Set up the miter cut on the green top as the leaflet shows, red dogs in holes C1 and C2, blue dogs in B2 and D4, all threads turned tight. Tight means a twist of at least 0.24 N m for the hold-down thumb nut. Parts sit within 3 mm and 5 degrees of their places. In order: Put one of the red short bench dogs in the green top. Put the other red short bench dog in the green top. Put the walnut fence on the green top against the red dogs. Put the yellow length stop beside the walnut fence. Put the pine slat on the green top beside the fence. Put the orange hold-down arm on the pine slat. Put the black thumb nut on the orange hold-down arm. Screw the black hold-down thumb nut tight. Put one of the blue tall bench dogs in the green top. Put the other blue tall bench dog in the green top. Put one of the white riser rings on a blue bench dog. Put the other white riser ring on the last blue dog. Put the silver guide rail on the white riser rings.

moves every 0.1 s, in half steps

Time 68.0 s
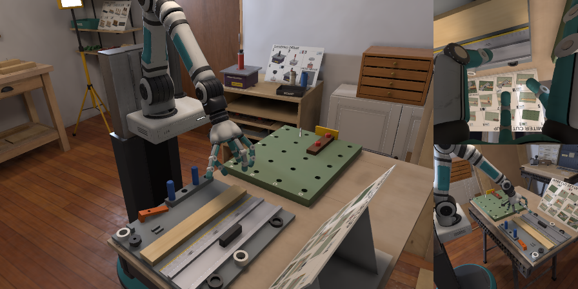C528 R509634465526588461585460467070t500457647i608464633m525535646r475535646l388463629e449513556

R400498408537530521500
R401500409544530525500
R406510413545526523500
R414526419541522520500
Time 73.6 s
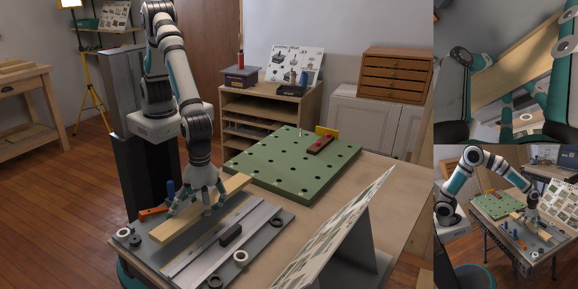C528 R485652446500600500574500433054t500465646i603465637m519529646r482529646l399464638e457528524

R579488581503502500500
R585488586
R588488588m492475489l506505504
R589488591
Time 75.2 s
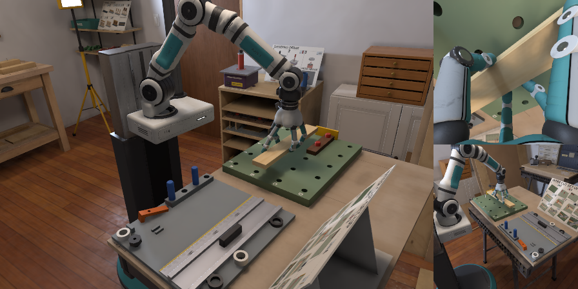C528 R563644523500600502574502432054t500465646i603465638m520528646r482529646l403465640e484526554

R545522543
R523530523501500498500t500530485m494476489r501472490
R505528509
R499514502
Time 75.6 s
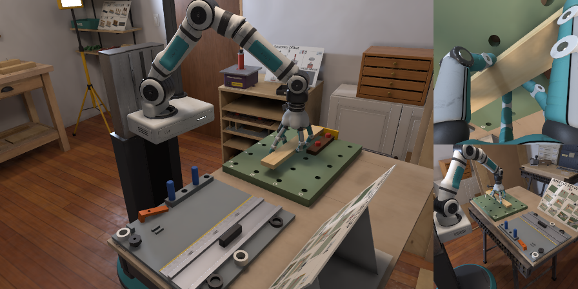C528 R570650530500600503573502432054t500465646i603465638m520529646r482529646l403465640e490530555

R497502500
Rt500529485r500472489
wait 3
R497496498m495476489r499471489
hold
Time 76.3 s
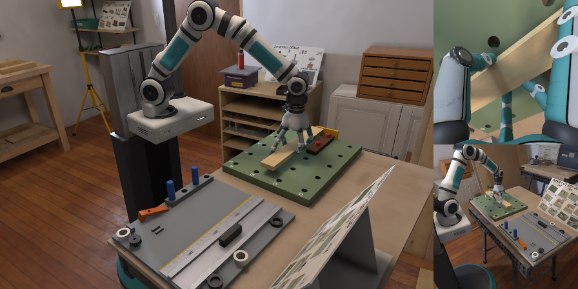C528 R570651530501600503573502432054t500464646i603465638m520528646r481529646l403465640e490530555

R496496499
hold
hold
hold
R497502500500500497500m496476489r498471489
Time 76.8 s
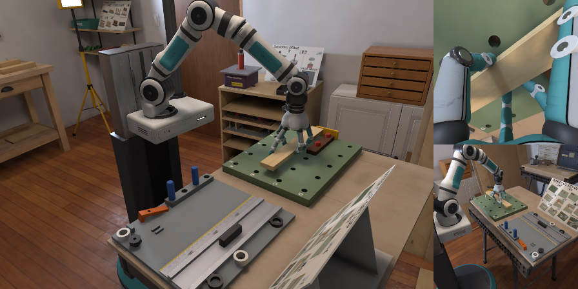C528 R570651529501600503573502432054t500464646i603465638m520528646r481529646l403465640e490530555

R496506499499500494500
R496508499499502494500
R496508499499502494500
R497512500498500496500
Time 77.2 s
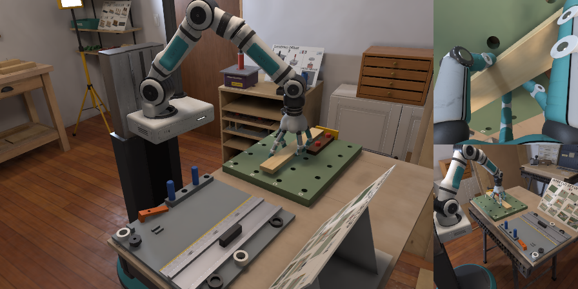C528 R570654529505600502572498431054t500464646i603465638m520528646r481529646l403464640e489530555

R497514500m497476490r497471490
R500514503
R503508502
R506502502
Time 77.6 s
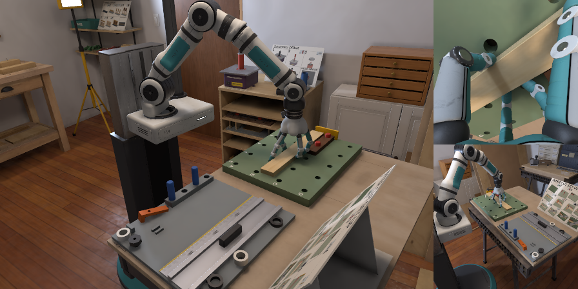C528 R571657530505600502573498431054t500464646i603465638m520528646r481529646l403464640e491531555

R507500501
R504502501r496471489
R502502501
hold
hold
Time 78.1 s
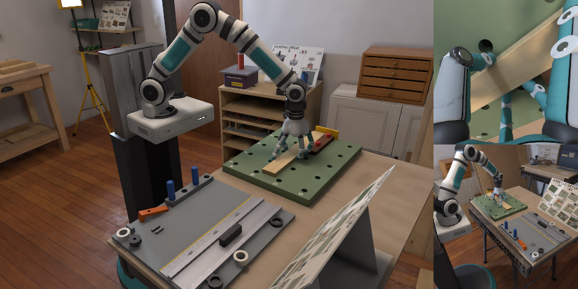C528 R572657530505600502573498431054t500464646i603465638m520528646r481529646l403464640e492532554

R499498502
R500498503m498476490r495470489
hold
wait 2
R497500500t500516494i499501501m496489496r502486496l503503502
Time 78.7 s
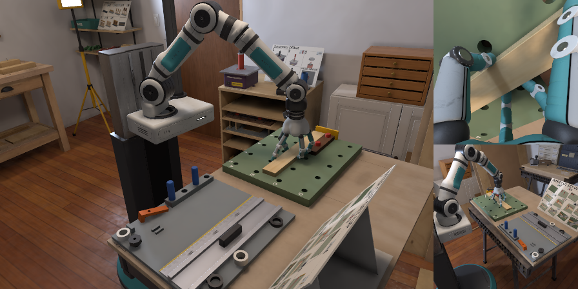C528 R572657530505600502573498431054t500464646i603465638m520528646r481529646l403464640e492532554

Rt500501500i501500500m500499500r500499500l500501500
Rt500499500m501500500r499500500l500501500
Rm501500500r499500500l500501500
R497498500t500499500r498500500l500500501
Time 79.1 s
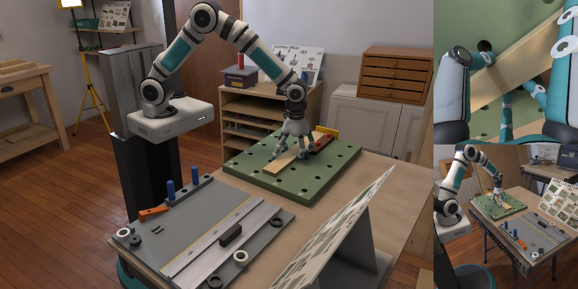C528 R572658530505600502573498431058t500462647i603465637m520530647r481531646l402464639e492533554

R497496500m501500500
Rt500496500m504503500r496503500l500501500
Rt500491500i502500499m508508500r492507500l493501495
Rt500491500i509498493m508509500r491508500l492502495
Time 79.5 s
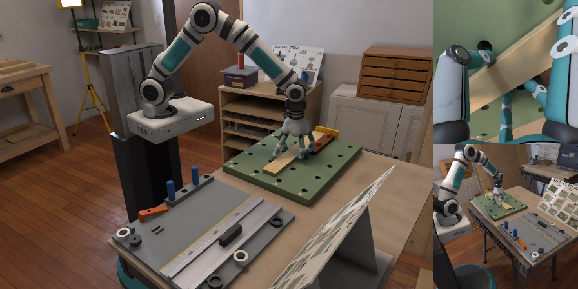C528 R572657530505600502573498431066t500458647i603465638m523533647r477534646l401464639e492532554

Rt500495500i508499494m505506500r495505500l490501493
Ri507499494m501502500l489501492
R497494500t500502500i505499496m498498500r501498500l490499492
R497482500t500506500m496494500r503495500l494499495
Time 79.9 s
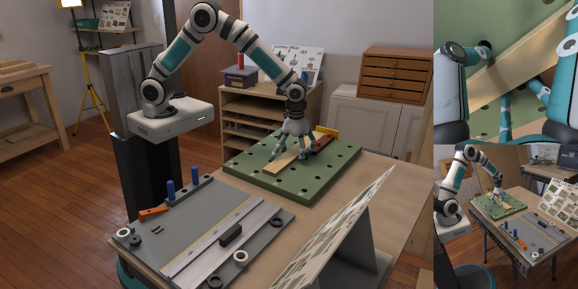C528 R572657530505600502573498431078t500453647i610464632m528538647r472539646l388465630e492532555

R497466500500502500500t500509500m495492500r505493500l499499499
R496448499498508499500t500511500m494491500r507491500
R494434498499516494500t500511500m493490500r507491500
R485418490497526485500t500505500m497495500r506492500
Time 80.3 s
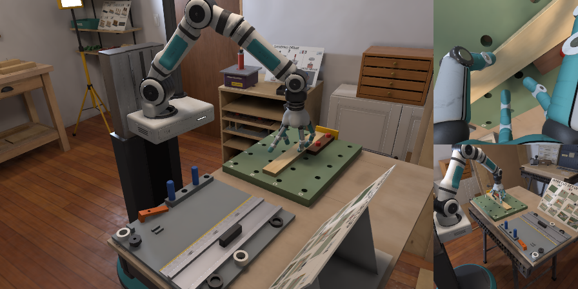C528 R572647530507600501568496427056t500465647i613463629m521529647r478530647l387464629e487528556

R475406480493534477500t500505500m497495500r503496500
R461408469491540467500t500501500m499499500r500499500
R451420459491542460500t500508497i498501502m495494497r503496498l502500501
R443436450491544457500t500501500i499500500m499499500r501499500l500499500
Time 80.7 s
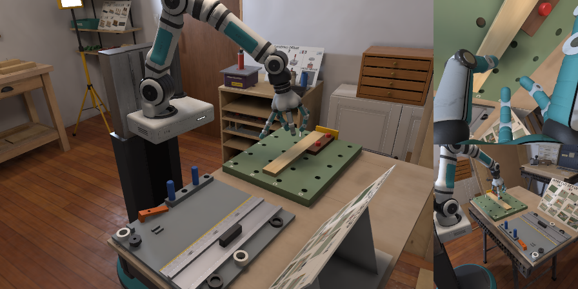C528 R565628523529595490541478412046t500470646i613464629m518525647r481525646l387464630e465516562

R438452443492544458500t500504499i499500501m497496499r503497499l501500500
R432468438494546459500t500508497i495501504m495493497r505493497l501500501
R428480433497550462500t500499501i501500499m501501501r500500501l497499497
R424490429505552468500m502503501
